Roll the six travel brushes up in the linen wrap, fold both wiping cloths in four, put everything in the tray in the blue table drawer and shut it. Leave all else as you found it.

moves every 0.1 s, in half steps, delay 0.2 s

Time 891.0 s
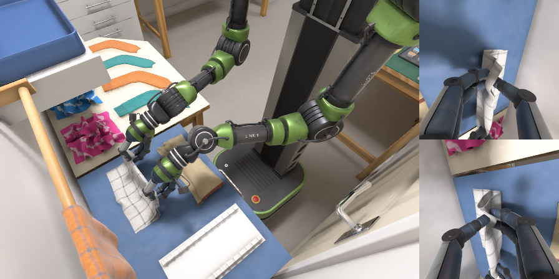C556 R431670350455584468568555548000t500493643i512508645m488509645e519634446 L455671316456584468432446451000t500507643i512493646m488492645e576634358

R526520519 L528518520499500502500
R528520520 L528518520499500502500
R528520520499500502500 L526518519
R527518517 L526518519499500502500
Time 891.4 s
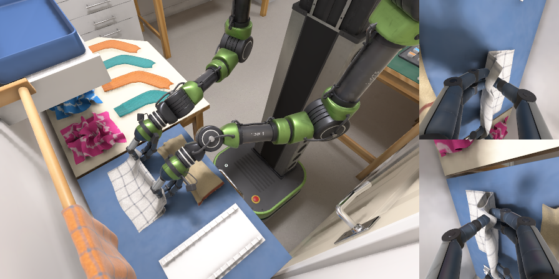C556 R435674353454583467567556548000t500493643i512508645m488509645e522634450 L459675320455583467432445451000t500507643i512493646m488492645e582634359

R526518516499498502500 L524518517
R518512513 L520514514499502502500
R514510512499500502500 L516510509
R508504506
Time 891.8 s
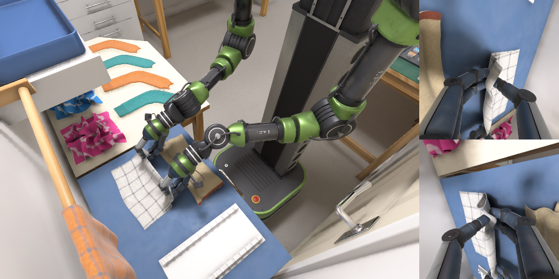C556 R440678356454582466567557547000t500493643i512508645m488509645e525634455 L464678323454583467433444452000t500507643i512493646m488492645e586634360

hold
hold
hold
Rt500506498i500495498m500495498 Lt500493497i500506498m500505498
